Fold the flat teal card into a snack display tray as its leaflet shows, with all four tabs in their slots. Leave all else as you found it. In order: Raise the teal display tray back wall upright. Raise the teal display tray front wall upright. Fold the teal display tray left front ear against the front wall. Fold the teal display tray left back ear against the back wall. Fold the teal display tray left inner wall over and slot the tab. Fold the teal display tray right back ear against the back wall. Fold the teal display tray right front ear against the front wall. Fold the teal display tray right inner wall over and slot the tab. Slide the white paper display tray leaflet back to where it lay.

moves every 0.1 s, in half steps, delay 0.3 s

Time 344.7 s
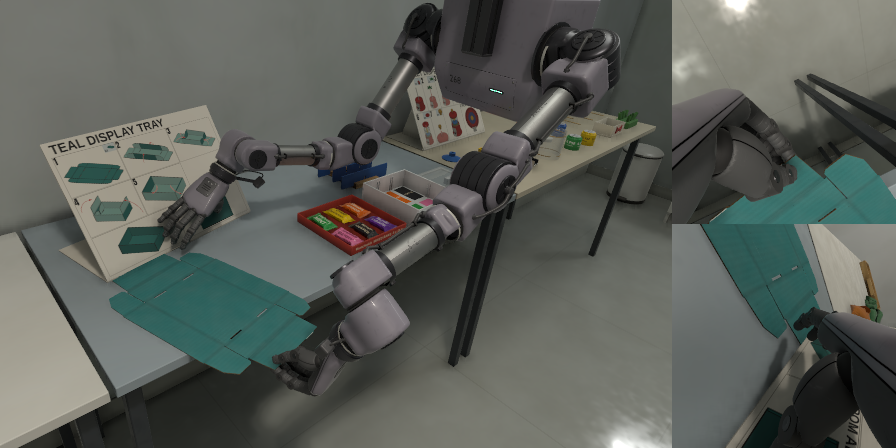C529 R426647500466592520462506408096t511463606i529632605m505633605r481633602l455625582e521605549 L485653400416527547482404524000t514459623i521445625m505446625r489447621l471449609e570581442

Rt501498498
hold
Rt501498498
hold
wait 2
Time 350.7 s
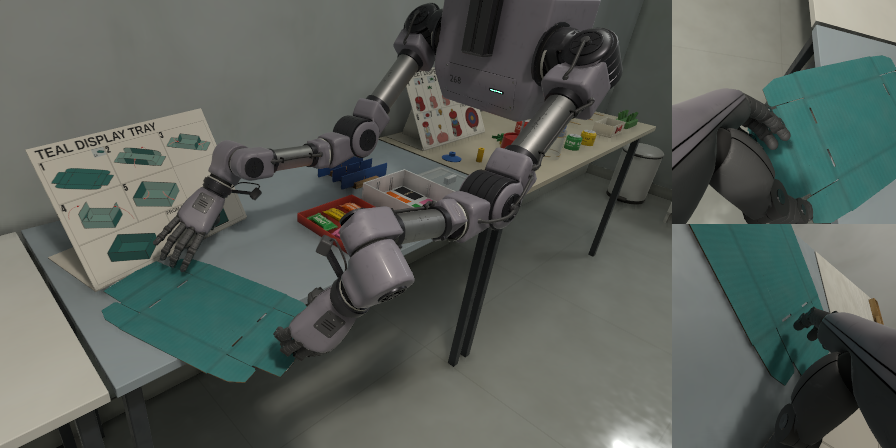C529 R428648480463592513478506403096t515462607i529632605m505633605r481633602l455625582e518596537 L492634412478559578560445559065t515493624i524413625m505413625r486413621l463412610e576591447

L485498531481528510500
L484504529481528510500
L485508531481530510500
L485506528481530510500
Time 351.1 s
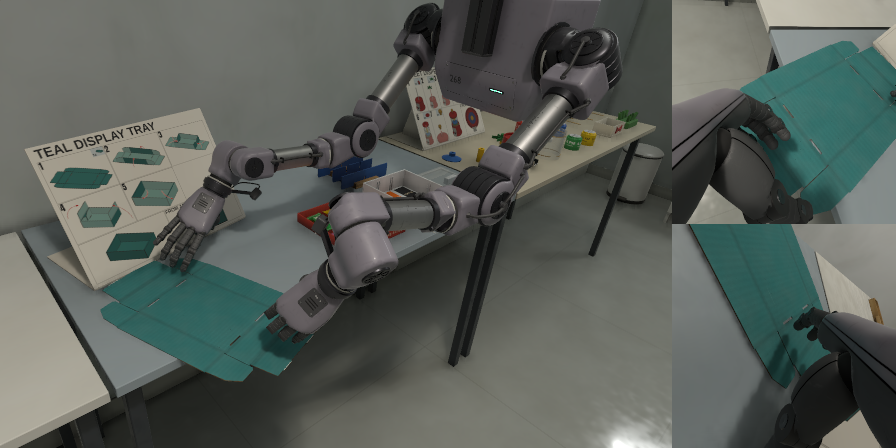C529 R428648480463592513478506403096t515462607i529632605m505633605r481633602l455625582e518596537 L489633419490568572575458550065t515493624i524413625m505413625r486413621l463412610e573592452

L485508528481528510500
L484506529483528511500
L482508531483528511500
L481506529481528510500
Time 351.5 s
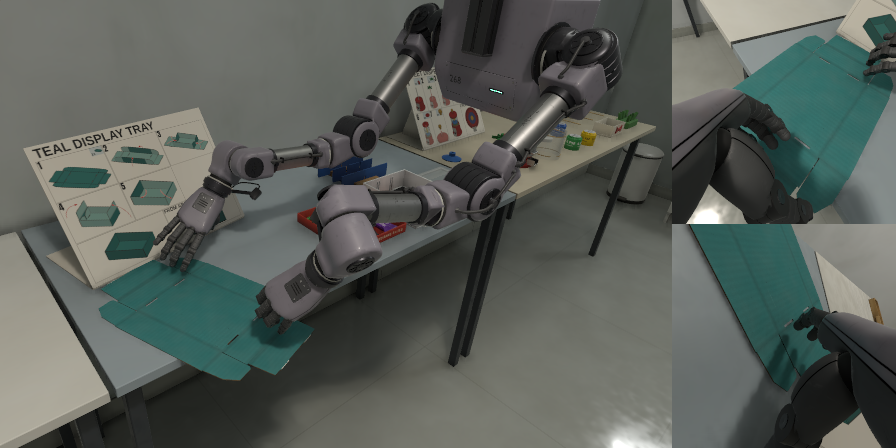C529 R428648480463592513478506403096t515462607i529632605m505633605r481633602l455625582e518596537 L486634425500578563588470537065t515493624i524413625m505413625r486413621l463412610e570592456

L482508528481528510500
L482508528481528510500
L482512528481530510500
L482512528483528511500
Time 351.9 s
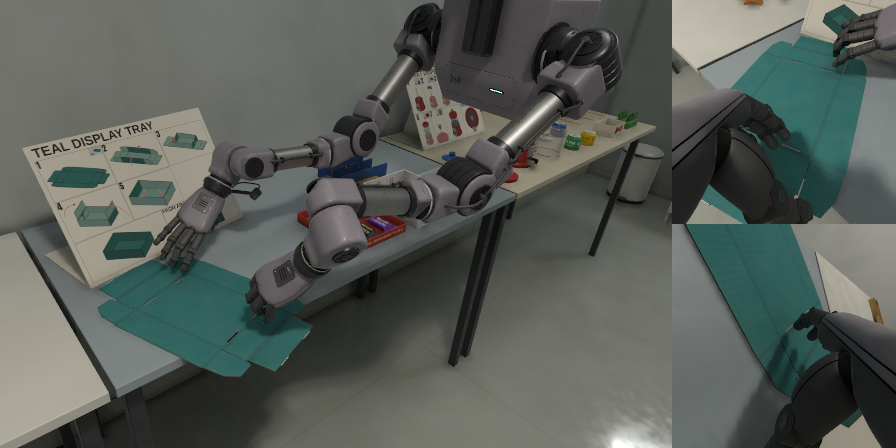C529 R428648480463592513478506403096t515462607i529632605m505633605r481633602l455625582e518596537 L483636431506586551596481521065t515493624i524413625m505413625r486413621l463412610e567591460

L485508522484522510500
L488506517487518507500
L491506514489516505500
L491506514491516505500
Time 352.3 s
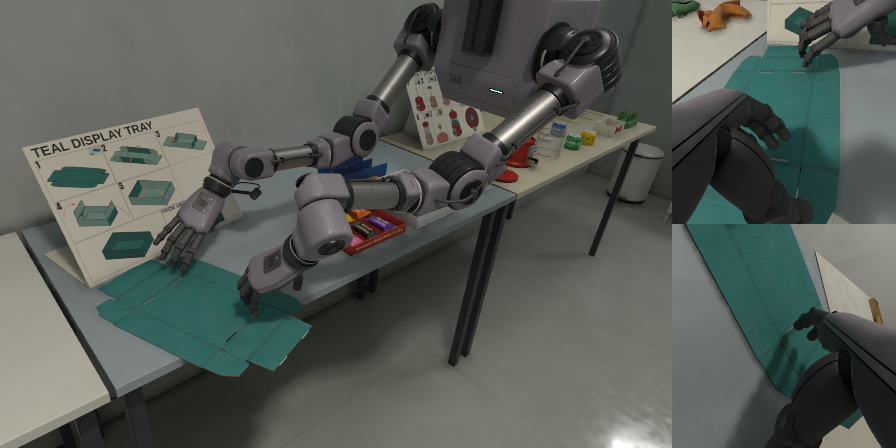C529 R428648480463592513478506403096t515462607i529632605m505633605r481633602l455625582e518596537 L479639436508592538599490503065t515493624i524413625m505413625r486413621l463412610e564590464

L487508518487520507500
L483508522483526511500
L481510524481528512500
L483510522481526510500
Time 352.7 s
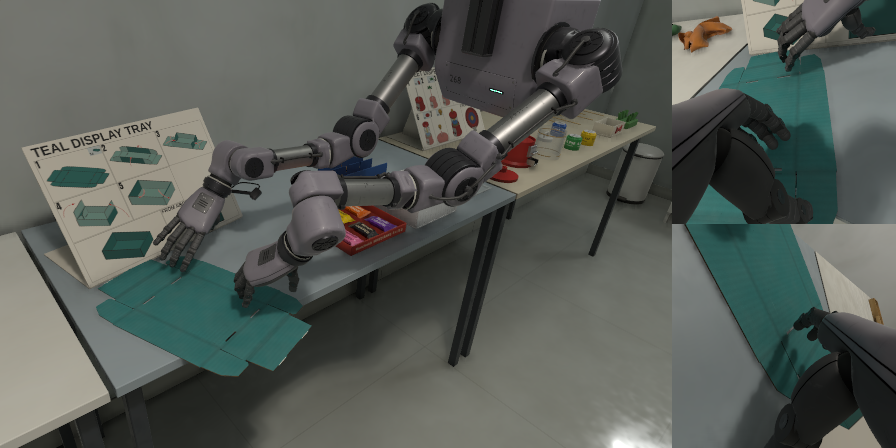C529 R429648480463592513478506403096t515462607i529632605m505633605r481633602l455625582e518596537 L477640439508596528599495490065t515493624i524413625m505413625r486413621l463412610e562589466

L483510522481528510500
L483510522480528511500
L483510519481528512500
L485512520484526510500
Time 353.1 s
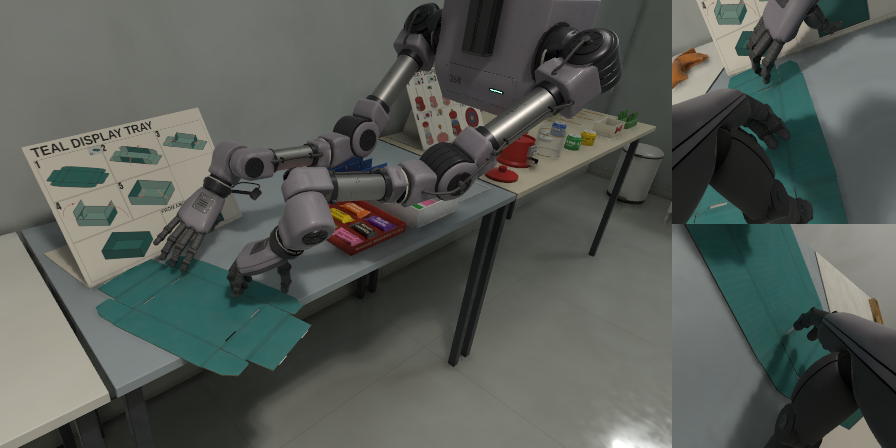C529 R429648480463592513478506403096t515462607i529632605m505633605r481633602l455625582e518596537 L473643443505599513595500469065t515493624i524413625m505413625r486413621l463412610e560588470

L490518513490514507500
L496526504
L500530500500500500500
L501524499
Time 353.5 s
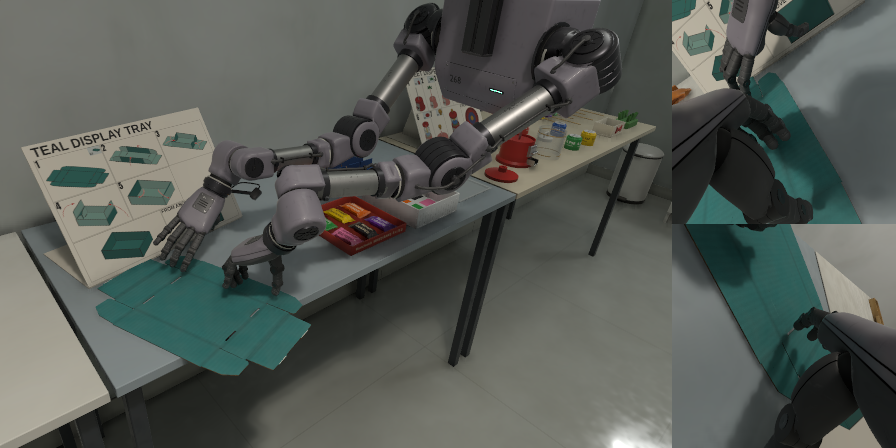C529 R428648480463592513478506403096t515462607i529632605m505633605r481633602l455625582e518596537 L469646447498600501588502453065t515493624i524413625m505413625r486413621l463412610e558586472

L500522500
L503528500
L508530503t498497500
hold
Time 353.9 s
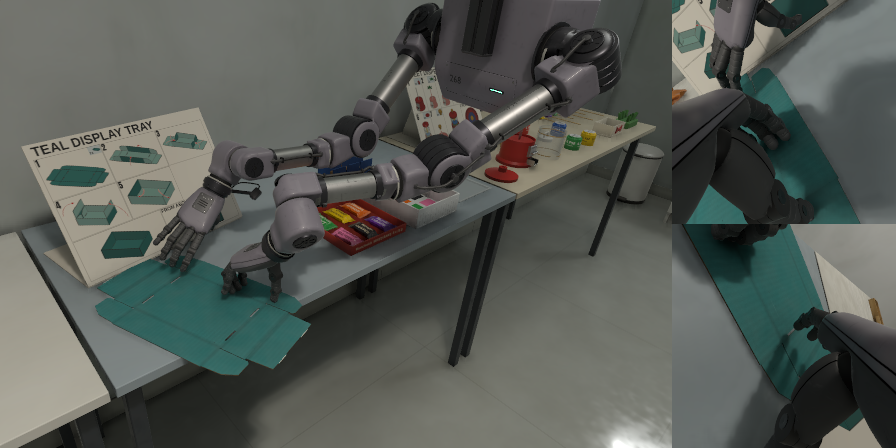C529 R428647480463592513478506402096t515462607i529632605m505633605r481633602l455625582e518596537 L468649446498600501588502453068t516496624i524413625m505413625r486413621l463412610e557584471

Lt497494501
Lt497494501
Lt497493501
Lt497492500
R506502503 Lt498495500i500501500l500501500
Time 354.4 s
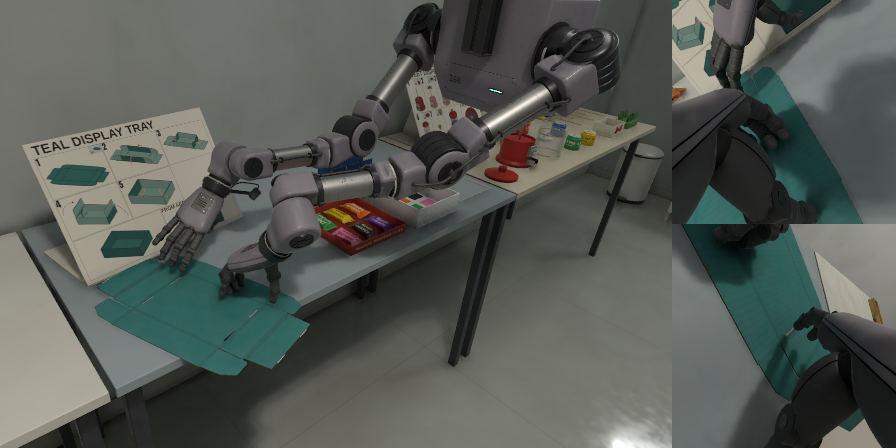C529 R428647480463592513478505402096t515462607i529632605m505633605r481633602l455625582e518596537 L468650446499600500589501453069t516497624i524413625m505413625r486413621l463412610e556583471

R507502504 Lt499492500i500504500m500502500
Lt500488500i500506500m500503500
hold
Lt500491501i500503501m500502501l499496499
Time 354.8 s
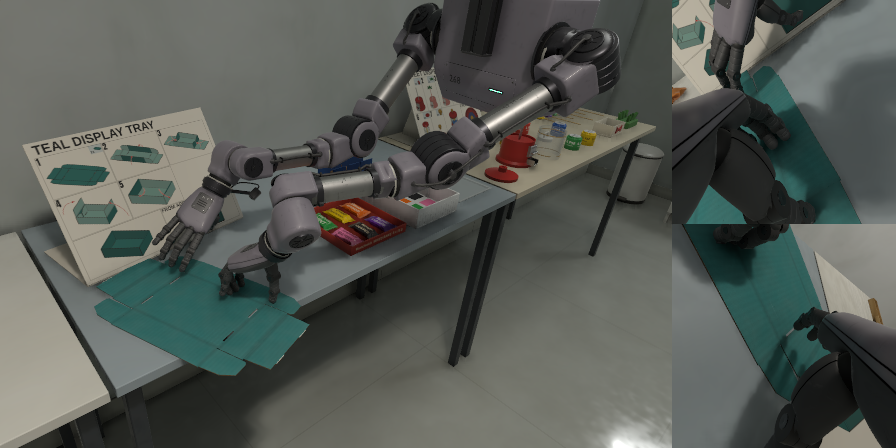C529 R428647480463592513478505402096t515462607i529632605m505633605r481633602l455625582e519596538 L468650446499600500589501454068t516496624i524413625m505413625r486413621l464416610e556583471

Lt499493501m500500501
Lt499494500i500501500
Lt499495500
Lt499496500
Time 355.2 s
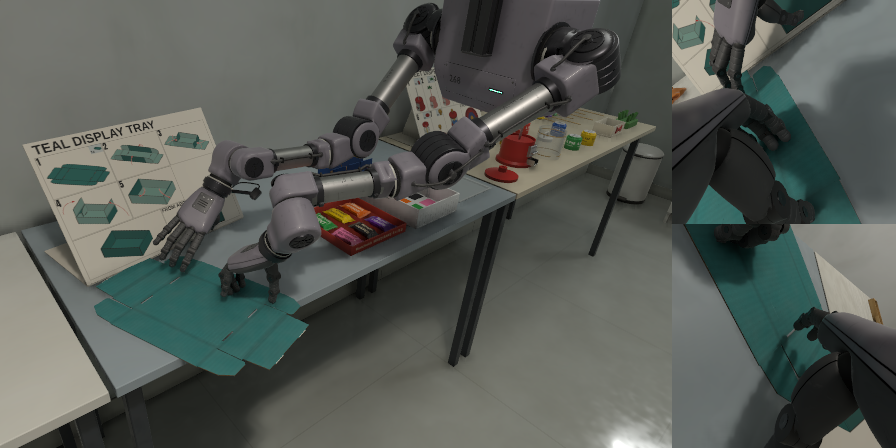C529 R428647480463592513478505402096t515462607i529632605m505633605r481633602l455625582e519596538 L468650446499600500588501453065t516495624i524415626m505415625r486413621l464414610e557583471

Li500499500
hold
Lm500499500
Lt500497500
Lt500497501
R504504504 L514530506
R504504507 L515534507
R503502511 L517538509
R504502513 L522542512
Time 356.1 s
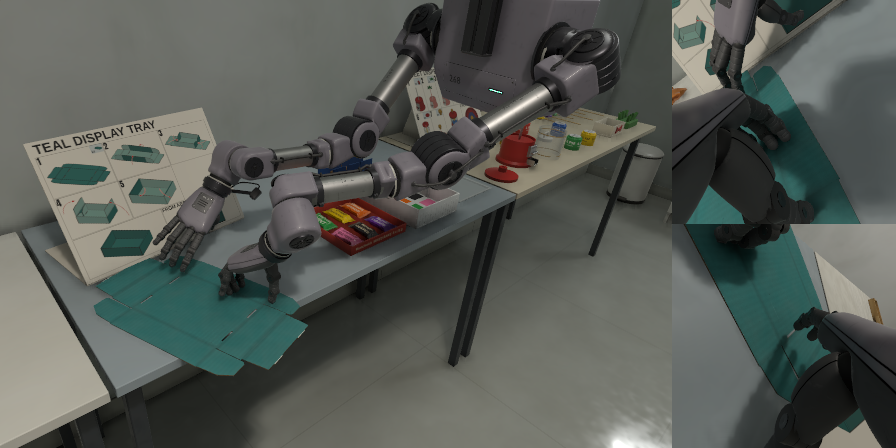C529 R428647480463592513478505402096t515462607i529632605m505633605r481633602l455625582e519596538 L468650446499600500588501453066t515495624i524414625m505414625r486413621l464413610e556583471

R505502514 L529546513
R505504514500502500500 L541548516
R505504514 L552550519
R507504516 L558550522
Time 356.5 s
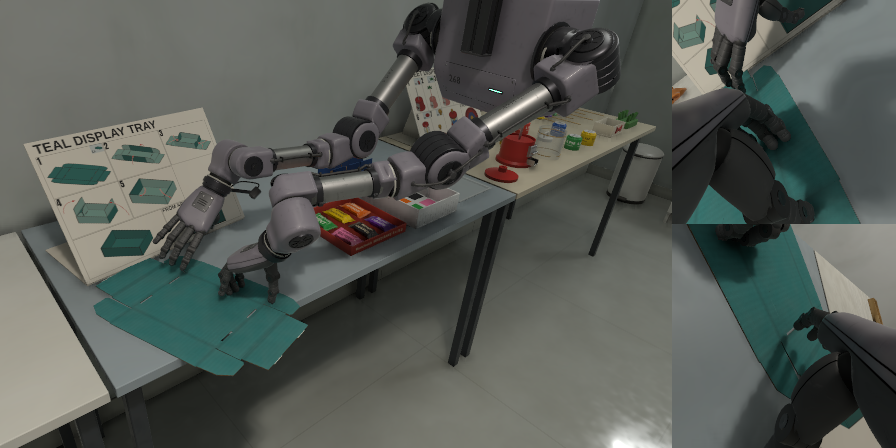C529 R428647481463592513479505402096t515462607i529632605m505633605r481633602l455625582e519597539 L468650446499600499589501453066t515495624i524414625m505414625r486413621l464413610e557585472

R510506516 L556550524
R510506516 L552550522
R507504516 L545550521506502500500
R508504511501502499500 L536550518
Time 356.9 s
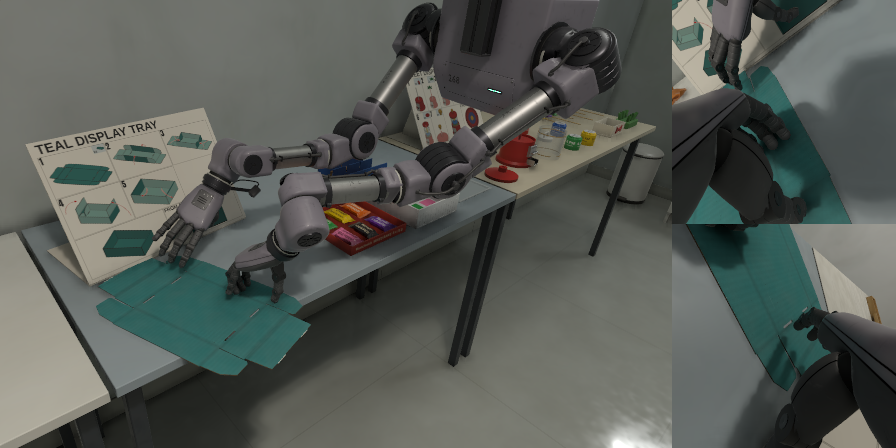C529 R427647483463592513478505403096t515462607i529632605m505633605r481633602l455625582e519599540 L473650447499600498589500453061t511489624i524412625m505414625r486413621l464413610e563593477

hold
hold
L528550515
hold
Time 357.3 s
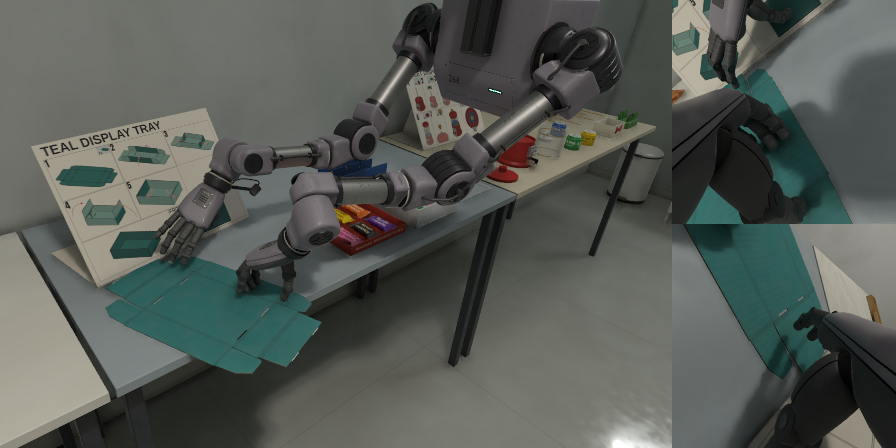C529 R427647485463592514477505403096t515462607i529632605m505633605r481633602l455625582e520599541 L476650448498600498588501453061t510489624i524412625m505414625r486413621l464413610e565596479

hold
R510506507
R511508509
R511508509
hold
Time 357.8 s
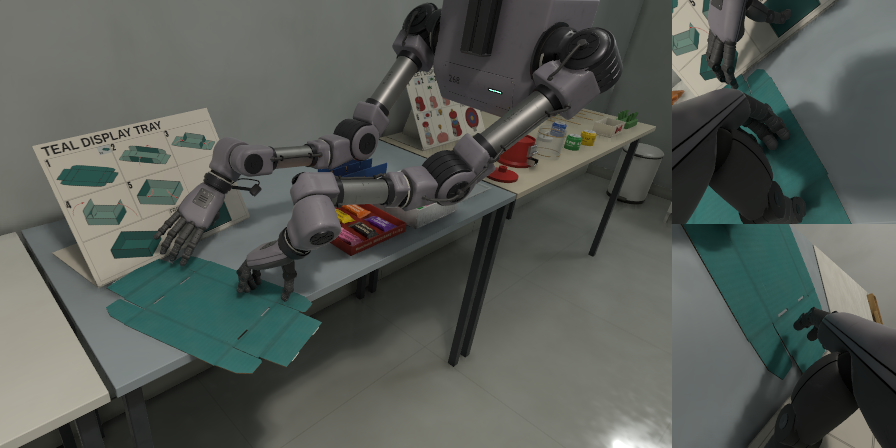C529 R427647485463592514477505403096t515462607i529632605m505633605r481633602l455625582e520599541 L476650449498600498588501453061t510489624i524412625m505414625r486413621l464413610e565596479

hold
hold
hold
hold
hold
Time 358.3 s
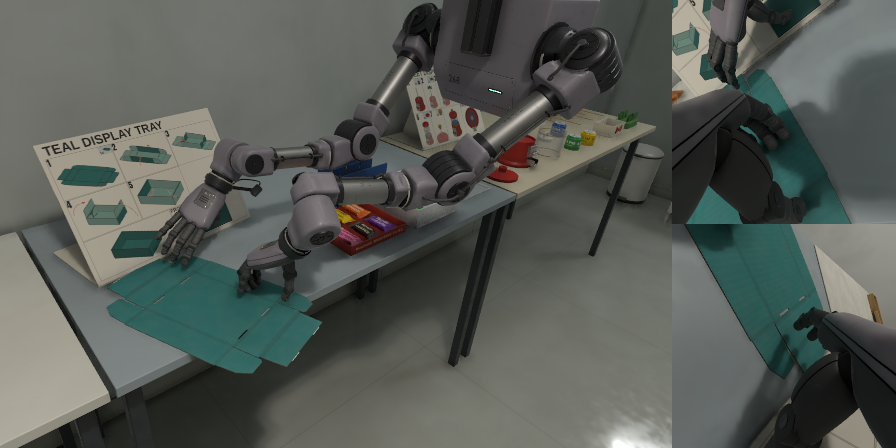C529 R428648485463592514477506403096t515462607i529632605m505633605r481633602l455625582e520600541 L476650449498600498588501453061t510489624i524412625m505414625r486413621l464413610e565596479

hold
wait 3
R500504511 L525552512
R491504520 L525554512
R485504522
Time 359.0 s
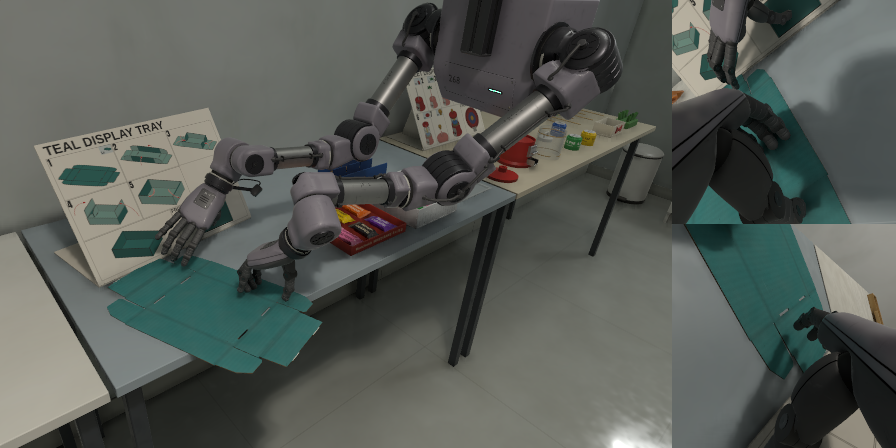C529 R428648485463592514477506403096t515462607i529632605m505633605r481633602l455625582e520600541 L476650449498600498588501453061t510489623i524412625m505414625r486413621l464413610e565596479

R485506522 L527556513
R484506524 L527558513
R485506522 L527560513
R490508521
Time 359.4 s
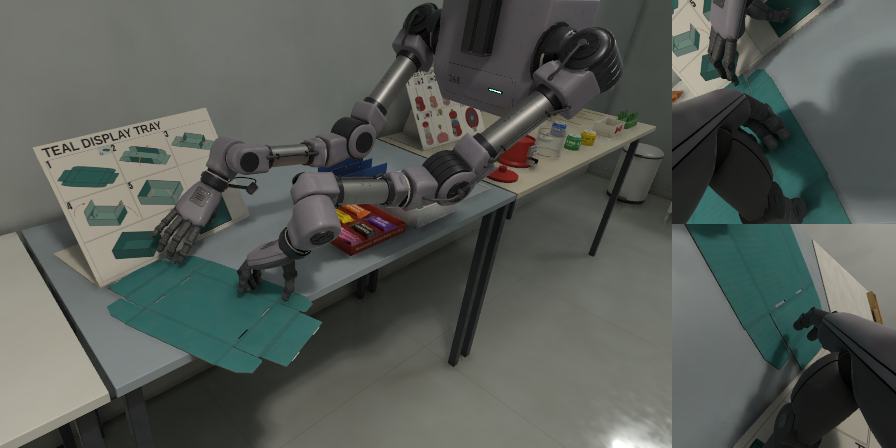C529 R424647488463592514476506403096t516462607i529632605m505633605r481633602l455625582e517598543 L476650449498600498588501453062t510490623i524412625m505414625r486413621l464413610e565596479

R494512523t497500500
R497514523
R497514523
R497516525t496500500
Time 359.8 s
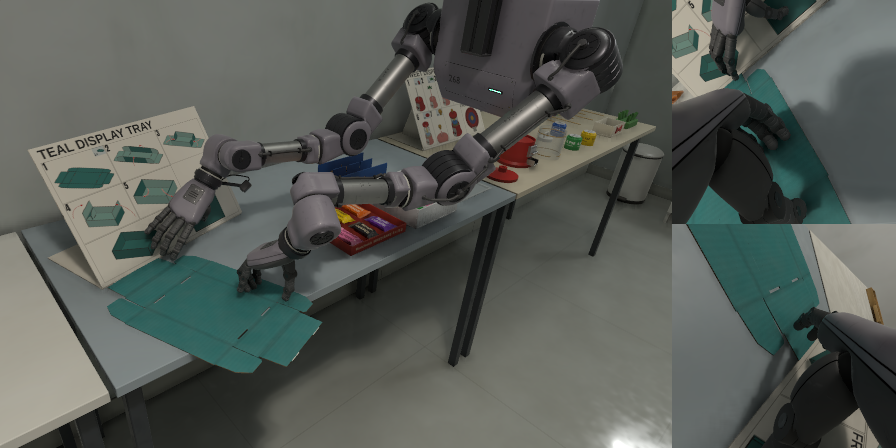C529 R420648491463592515476506403096t517462607i529632605m505633605r481633602l455625582e514597544 L476650449498600498588501453062t510490623i524413625m505414625r486413621l464413610e565596479

R495518527
R495520530t494501500 L528560515
R494520534497494500500t493501500
R494522534t491501500
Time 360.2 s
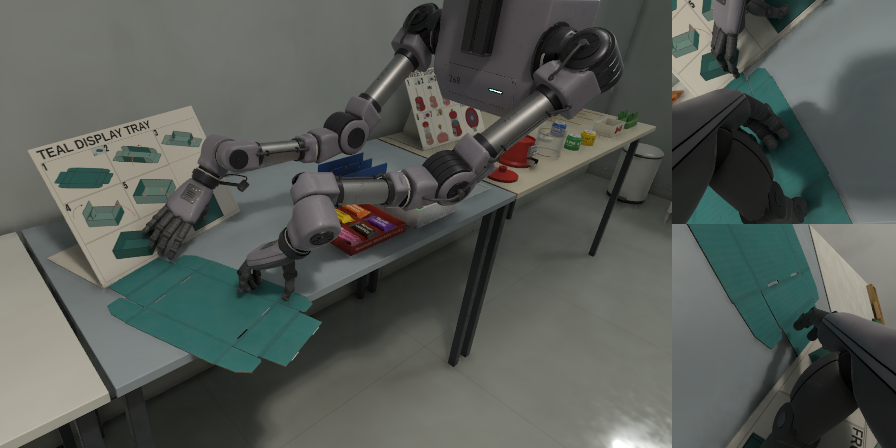C529 R419648492464592516475507404096t519462606i529632605m505633605r481633602l455625582e513596544 L476650449498600498588500453061t512489623i524411625m505414625r486413621l464413610e565596479

R494524534t490501500
Rt489501500
Rt488502500
Rt487502500
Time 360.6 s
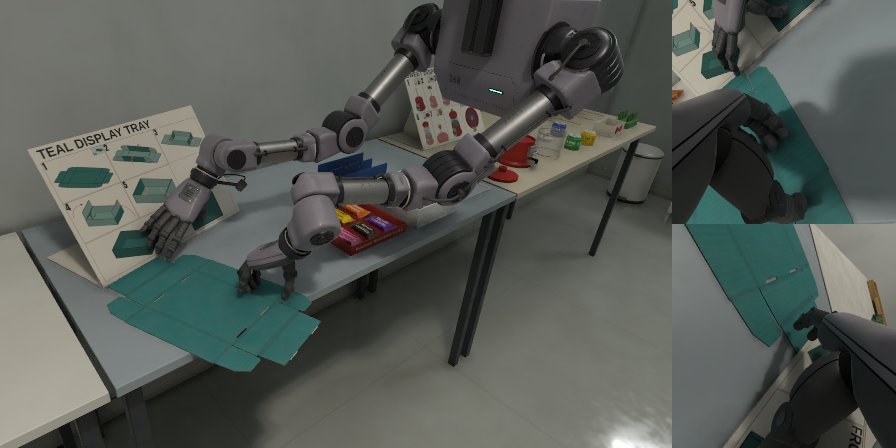C529 R418648493464592517473508404096t520461606i529632605m505633605r481633602l455625582e512595544 L476650448499600498588500453059t513486623i524411625m505413625r486413621l464413610e565596480

Rt487502500
R499522528t487502500
hold
hold
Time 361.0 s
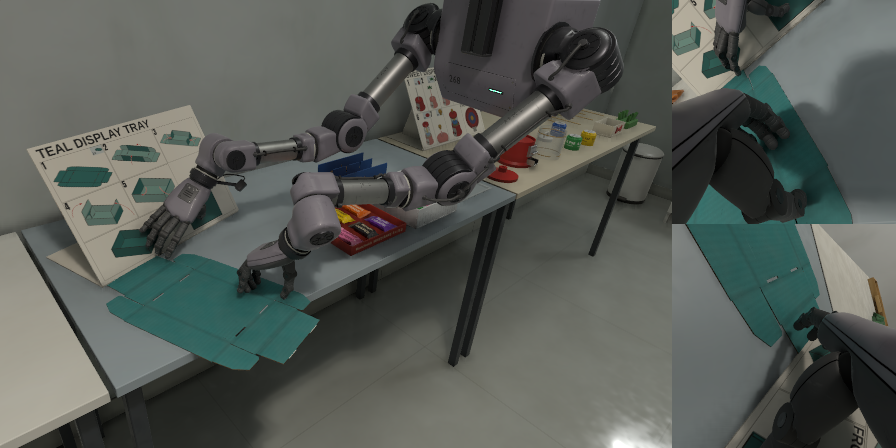C529 R417648493464592518473508404096t517462606i529632605m505633605r481633602l455625582e512595544 L476650449498600498588501453056t514483623i524411625m505413625r486413621l464413610e565596480

hold
hold
Rt494501500
Rt495501500
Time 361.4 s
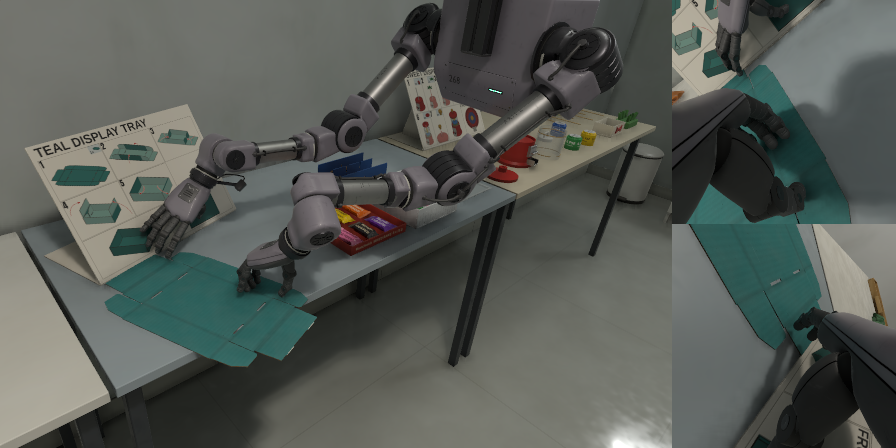C529 R417649494464592517473508404096t512462606i529632605m505633605r481633602l455625582e511595545 L476650449498600499588501453051t516477622i524411625m505413625r486413621l464413610e565596479

Rt496501500
R504516518t497501500
R514510506 L527552510
R526504489t498501500 L522544509
R540500478494492500500 L515518505
R549498470496490499500t503500500 L510490496506502500500
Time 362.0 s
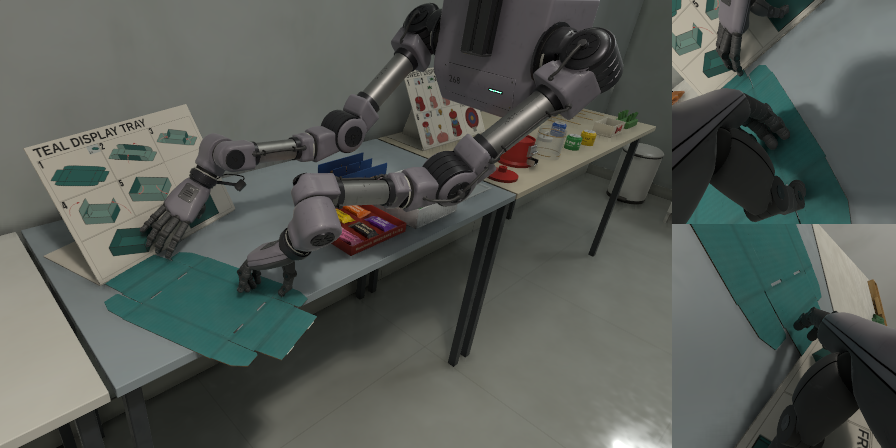C529 R417649494463592517474507404096t512462606i529632605m505633605r481633602l455625582e512596545 L476650449498600499588502453049t517476622i524411625m505413624r486413621l464413610e565596479

R551500470499490499500t504499499 L517470481508506511500t499509501i500503500m500503500r500503500l501502500
R543496470499492501500t504498499 L523456464511508523500t499506500i500500501m500499501r500500501l500499499
R527498479499494501500 L520470472510508519500i500499500r500499500l500499500
R513502493 Lt500502500m500498500r500499500
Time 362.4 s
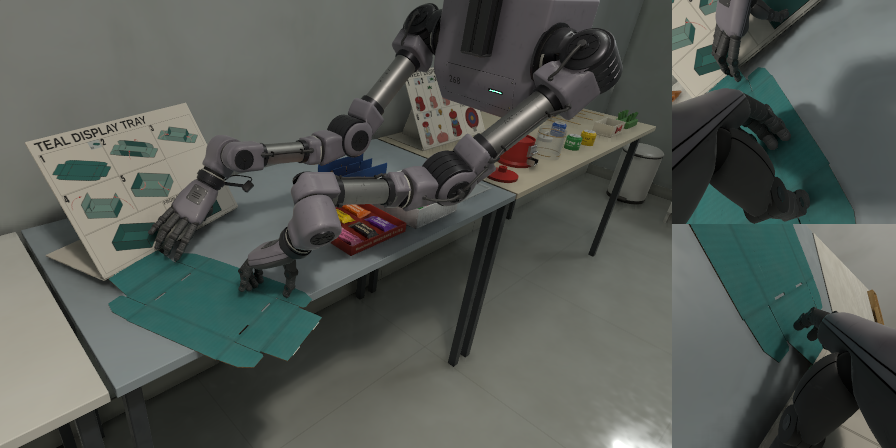C529 R425649489463592513479506402096t512464607i529632605m505633605r481633602l455625582e517599543 L478648449498600502588503452061t515490625i524414625m505414625r486413621l464413610e566597477

Rt501499500
L499502501
hold
Rt500499499 L501502499
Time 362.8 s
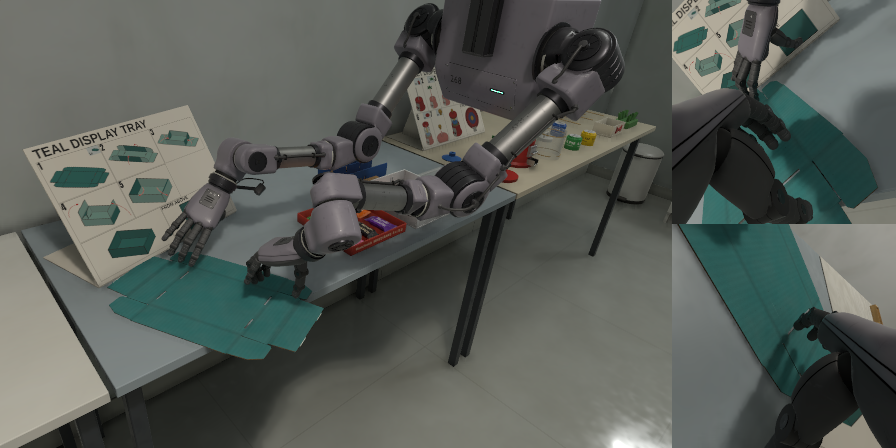C529 R430648486462592512483505402096t515462607i529632605m505633605r481633602l455625582e520601542 L481643445488599507584514448065t515493625i524414625m505413625r486413622l463412610e570599473

L500502500
R496502499
R494500494 L501504499
R494500494
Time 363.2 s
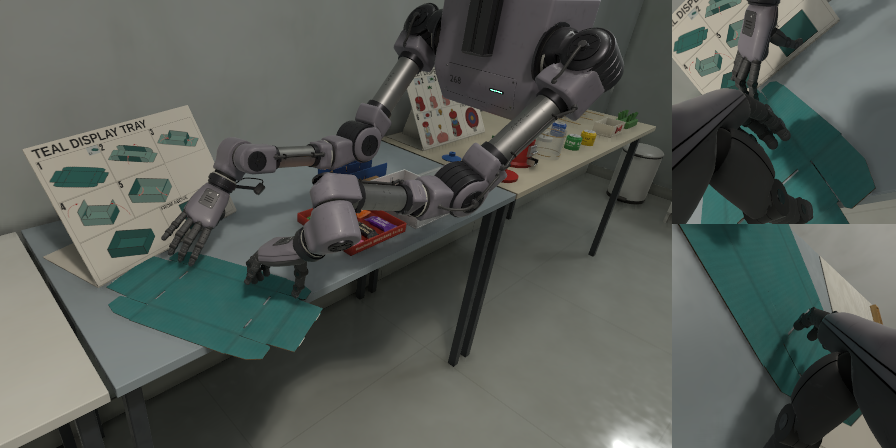C529 R430648486462592511483505402096t515463607i529632605m505633605r481633602l455625582e520601542 L481643444488599507585514448065t515493625i524413625m505413625r486413622l464413610e570599473

hold
L500502500
hold
hold
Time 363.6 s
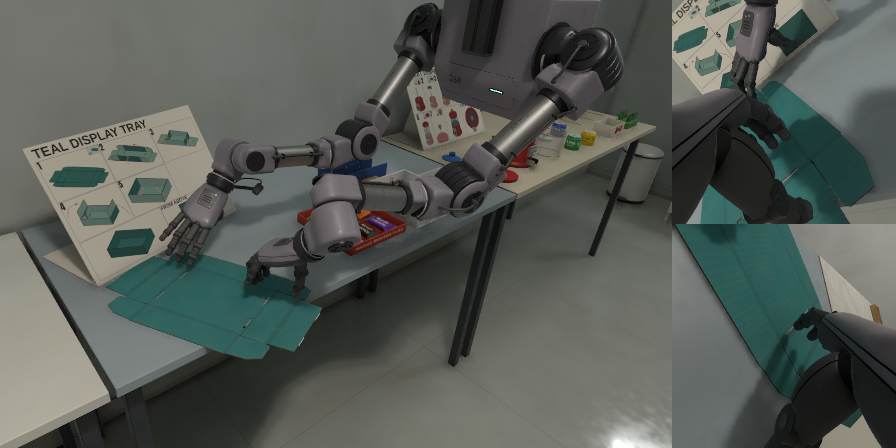C529 R429648485462592512483505402096t515462607i529632605m505633605r481633602l455625582e519599541 L481643444488599507585514448065t515493625i524413625m505413625r486413622l464413610e570599473

hold
Lt509496501i501494500m500499500
Lt537476497i502484498m500486501r499493500l500499499
Lt553451483i504458484m500468499r498477498l498491496
Lt543432464i505455476m500451487r496457488l495477488
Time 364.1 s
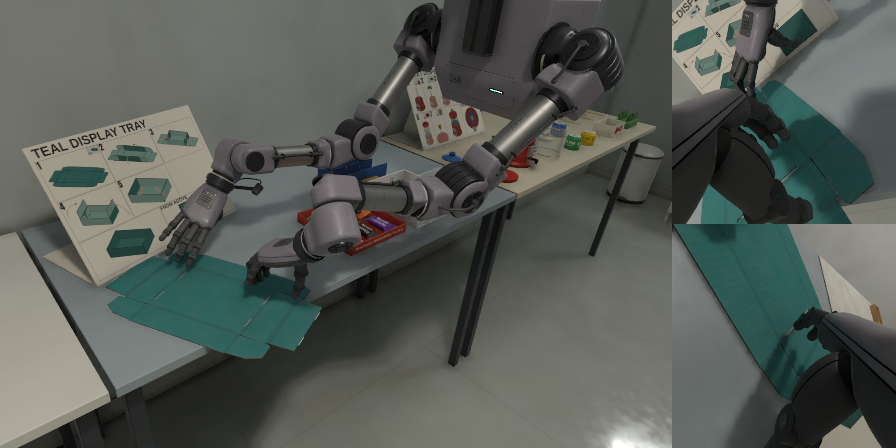C529 R429648485462592511483505402096t515462607i529632605m505633605r481633602l455625582e519600542 L481643444488599507585514448065t517492625i524412625m505413625r486413622l464413610e570599473

Lt506429455i503470480m500452477r495455479l494471482
Lt484450467i501488490m500469480r497470480l494472478
Lt482476485i501493493
Lm500496496r499495494l498493492
